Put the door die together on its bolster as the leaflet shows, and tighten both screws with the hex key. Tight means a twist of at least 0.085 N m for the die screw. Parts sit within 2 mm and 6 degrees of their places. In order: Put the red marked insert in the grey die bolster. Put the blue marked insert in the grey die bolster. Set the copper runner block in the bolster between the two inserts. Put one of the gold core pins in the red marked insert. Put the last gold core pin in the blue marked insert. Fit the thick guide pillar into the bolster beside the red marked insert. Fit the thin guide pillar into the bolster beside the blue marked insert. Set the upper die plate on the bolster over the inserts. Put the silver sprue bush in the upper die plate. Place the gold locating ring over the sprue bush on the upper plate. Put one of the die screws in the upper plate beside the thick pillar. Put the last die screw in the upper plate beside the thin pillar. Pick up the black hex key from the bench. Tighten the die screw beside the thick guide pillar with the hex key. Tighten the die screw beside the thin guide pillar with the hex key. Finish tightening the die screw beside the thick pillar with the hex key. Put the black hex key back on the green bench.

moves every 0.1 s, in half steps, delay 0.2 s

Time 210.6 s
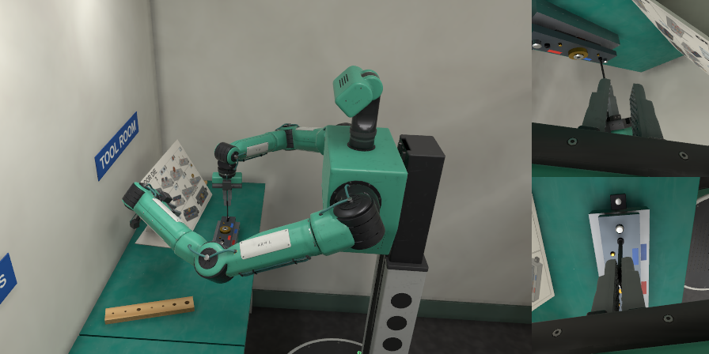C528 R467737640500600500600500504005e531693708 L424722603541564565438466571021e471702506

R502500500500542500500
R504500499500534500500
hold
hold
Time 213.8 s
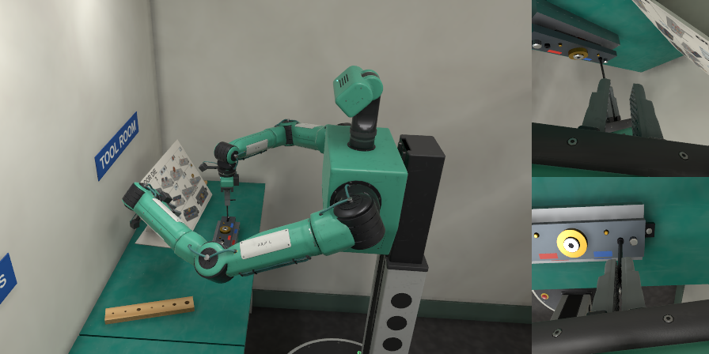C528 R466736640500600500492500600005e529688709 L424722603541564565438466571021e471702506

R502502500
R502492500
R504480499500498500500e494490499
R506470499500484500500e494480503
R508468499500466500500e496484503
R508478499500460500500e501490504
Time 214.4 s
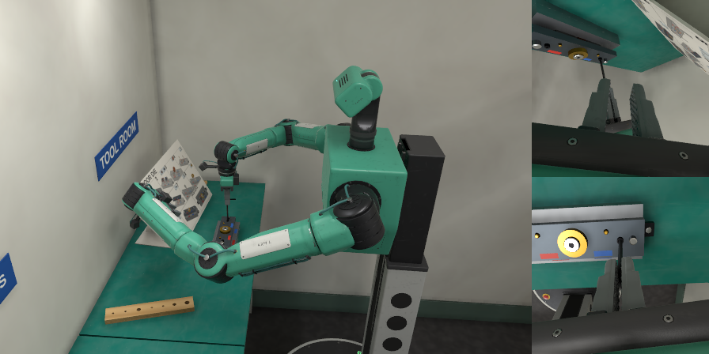C528 R466735641500600500493500600004e529687709 L424722603541564565438466571021e471702506

R508492499500462500500
R506498499500476500500
hold
hold
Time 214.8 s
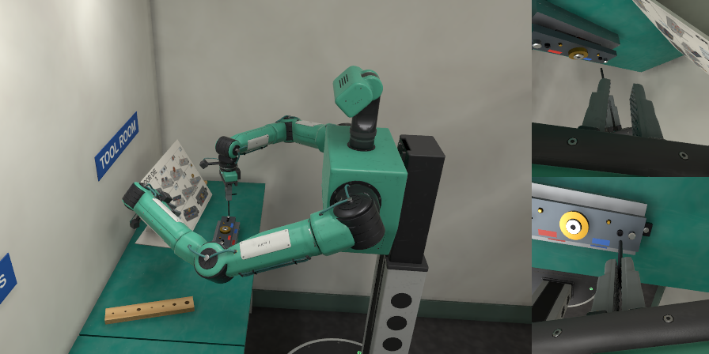C528 R468731641500600500468500595004e530684710 L424722603541564565438466571021e471702505

R497508496
R491520495
R493522495
R497516496
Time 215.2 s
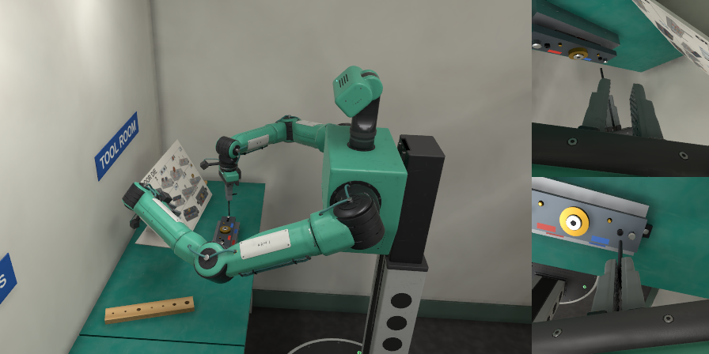C528 R468731641500600500464500593004e530685710 L424722603541564565438466571021e471702506

R502512498
R504508499
R504506499
R502504498
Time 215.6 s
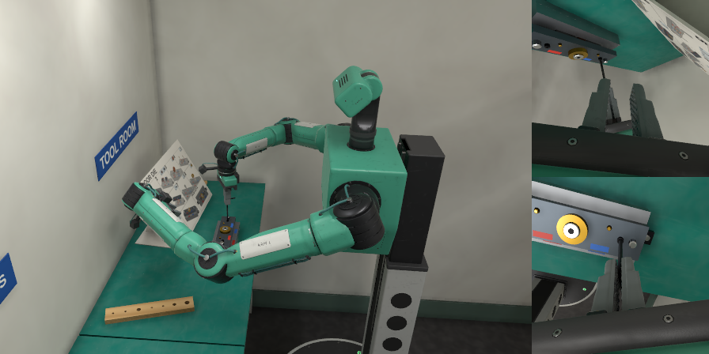C528 R466736640500600500464500593004e529686709 L424722603541564565438466571021e471702506

R502504498
hold
hold
R502502498
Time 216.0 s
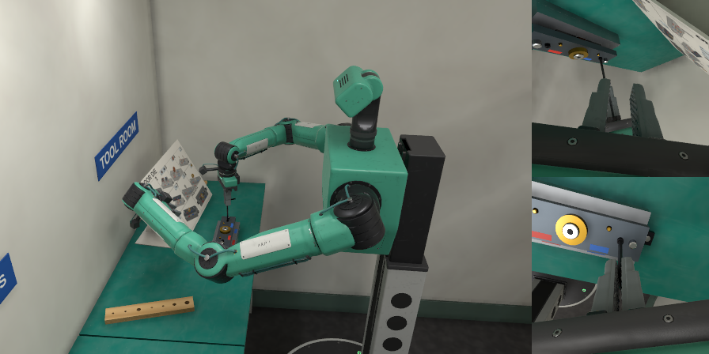C528 R466736640500600500464500593004e529687709 L425722603541564565438466571021e471702506

R502500498
hold
R504500497500496500500
R504500497500478500500
R502500498500460500500
R502500498500450500500
R502498498500448500500
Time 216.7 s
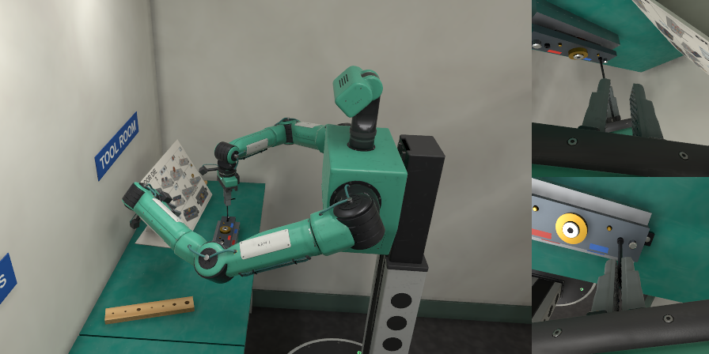C528 R467736640500600500459500591004e530686709 L424722603541564565438466571021e471702506

R504498497500446500500
R504498497500444500500
R504498497500444500500
R502498498500446500500
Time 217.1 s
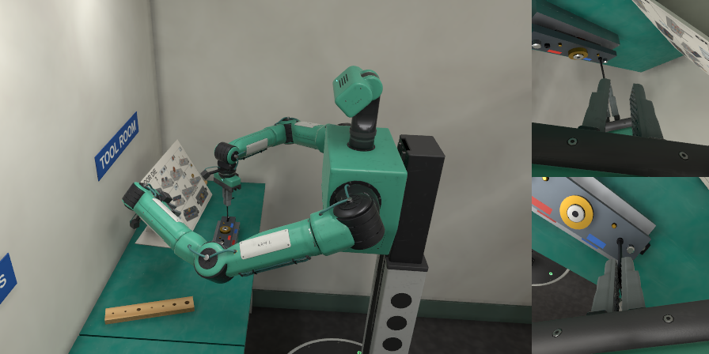C528 R466737640500600500429500570004e529686709 L424722603541564565438466571021e471702506

R502498498500448500500
R502498498500446500500
R502498498502446500500
R502498498502450500500
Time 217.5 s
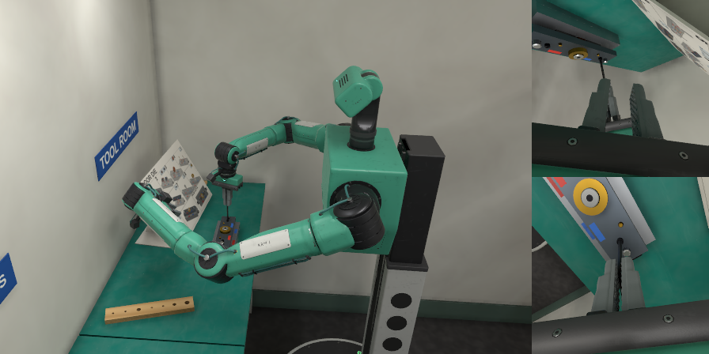C528 R466737640499600500408499538004e529685710 L424722603541564565438466571021e471702505

R502500498500470500500
R502502500500490500500
hold
hold
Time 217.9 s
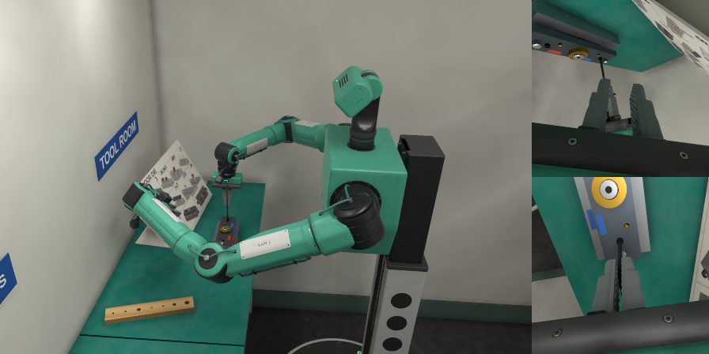C528 R466737640499600500400499506004e529684710 L424722603541564565438466571021e471702506

R502500498500534500500
R502500498500562500500e495502497
R504498497500550500500
hold
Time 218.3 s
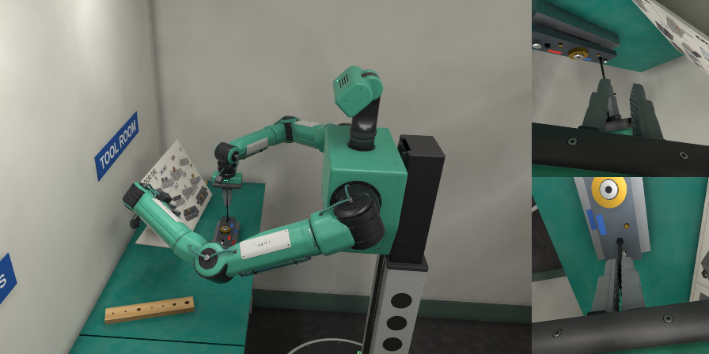C528 R466737640499600500401499513004e529685710 L424722603541564565438466571021e471702506

hold
R502498498
R502498498500506498500
R502498498500534498500
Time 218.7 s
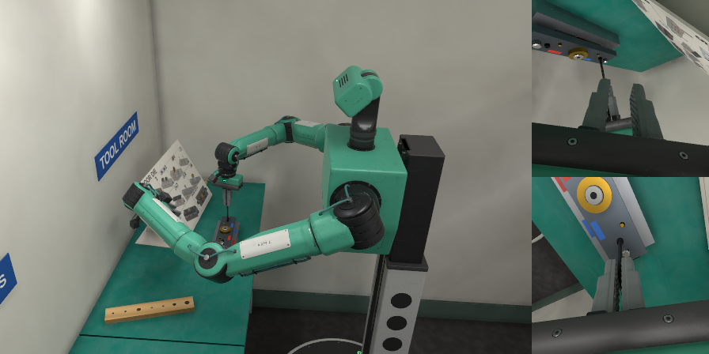C528 R467737640499600500406499535004e529685710 L424722603541564565438466571021e471702506

R502498498500558500500
R502498498500546500500
R502498498500520500500
hold
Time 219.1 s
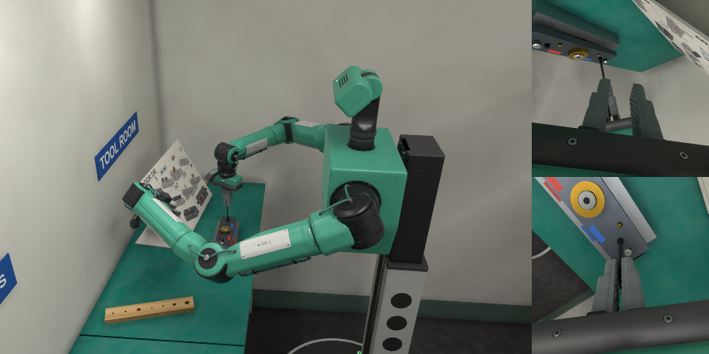C528 R466737640500600500413500549004e529685710 L424722603541564565438466571021e471702506

hold
R502498498500534500500
R502498498500562500500
R502498498500550500500
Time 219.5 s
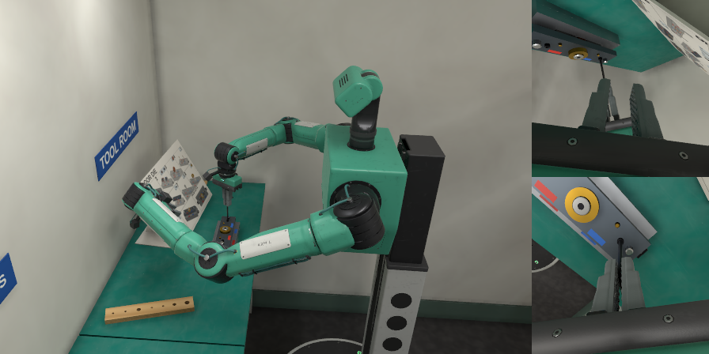C528 R466737640500600500421500561004e529686709 L424722603541564565438466571021e471702506

hold
hold
hold
R502498498502534502500
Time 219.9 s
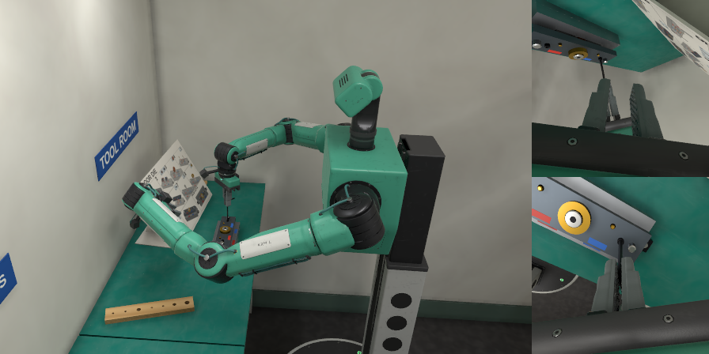C528 R467737640500600500442500581005e530686709 L424722603541564565438466571021e471702506

R502498500500562502500
R502498500500552500500
hold
hold
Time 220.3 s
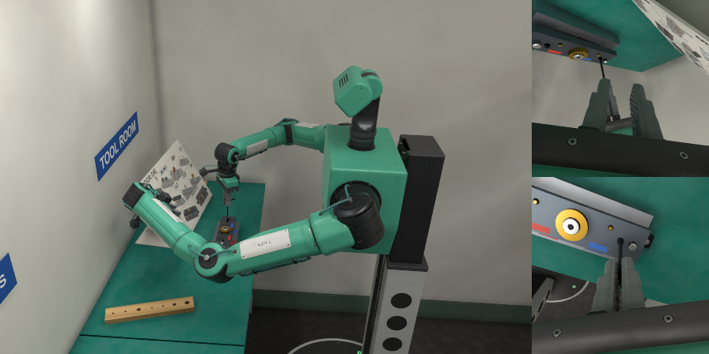C528 R467737640500600500460500592005e530687709 L424722603541564565438466571021e471702506

R502498498502502502500
hold
hold
R502498500500534500500
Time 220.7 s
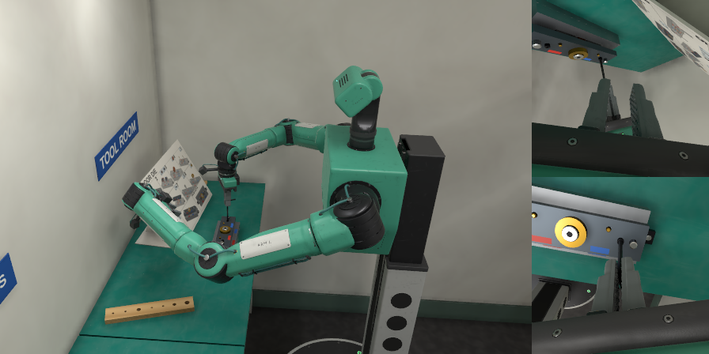C528 R467737640500600500469500595005e530687709 L424722603541564565438466571021e471702506

R502498500500562500500
R502498498502552500500
hold
R502498498502506502500
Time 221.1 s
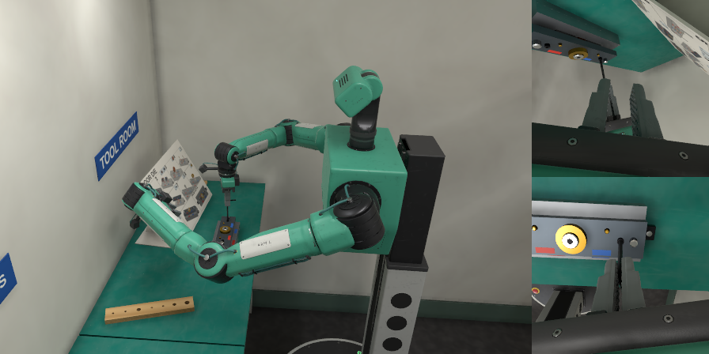C528 R467737640500600499489501599005e530688709 L424722603541564565438466571021e471702506

R502498500
hold
hold
hold
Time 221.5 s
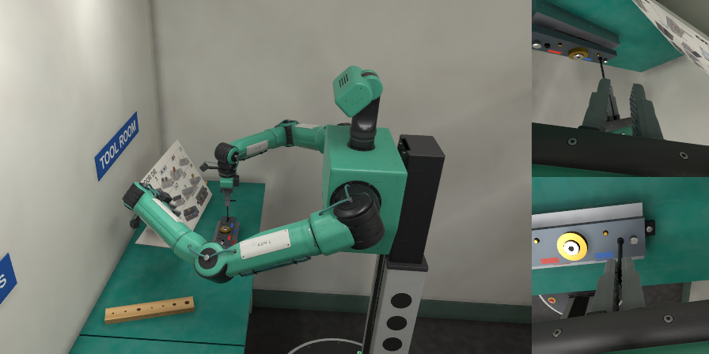C528 R467737640500600500499500600005e530689709 L424722603541564565438466571021e471702506

hold
R500500500
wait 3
R502500500502536502500e498498500
R502500500502564502500
R502500500500550500500
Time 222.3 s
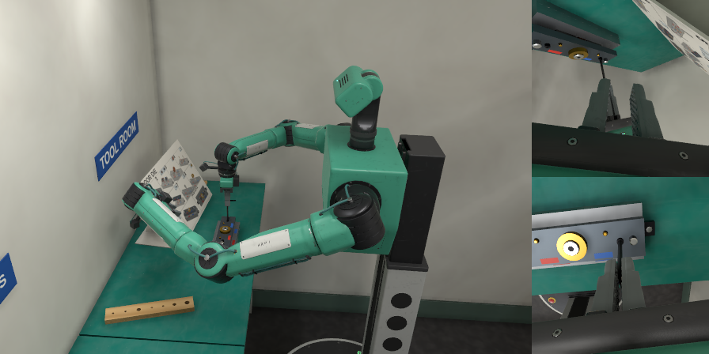C528 R467737640500600500499500600005e530688709 L425722603541564565438466571021e471702506

R500500500502522500500
hold
hold
R502500500502476502500
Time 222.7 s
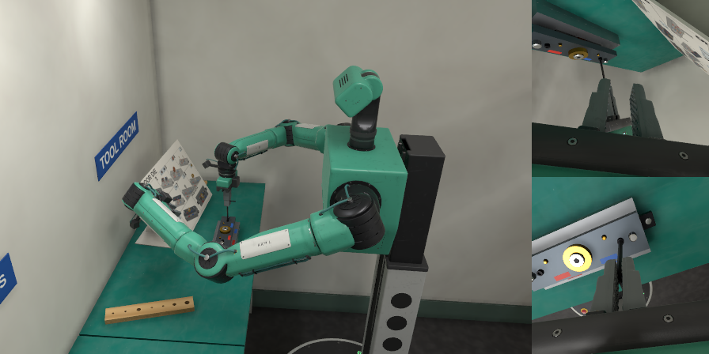C528 R467737640500600499527501596006e530688709 L424722603541564565438466571021e471702506

R502500500502454502500
R502498500502462500500
R502494500
R502486498
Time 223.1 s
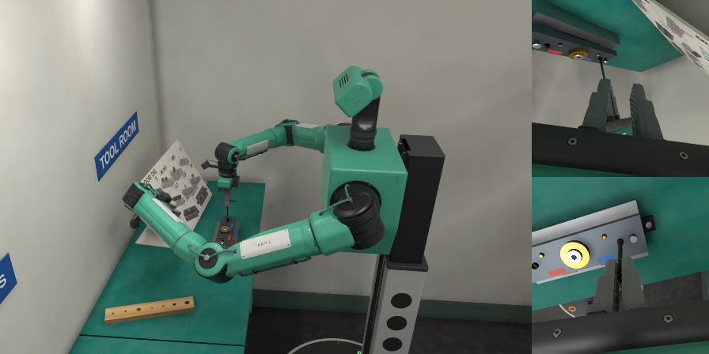C528 R466737641499600500512500599005e530688709 L424722603541564565438466571021e471702506

R503476494502498500500
R502468473502486500500
R501464445500474500500
R501476417500460500500
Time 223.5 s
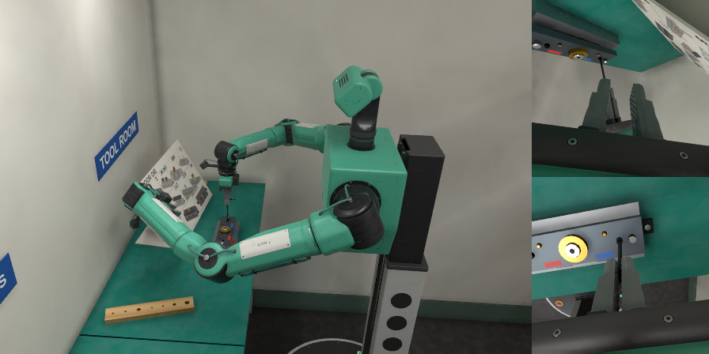C528 R466735641500600501505500600004e529687709 L424722603541564565438466571021e471702506

R500492399500452500500
R500500393500448500500
R500500397498450500500
R503500415498458500500
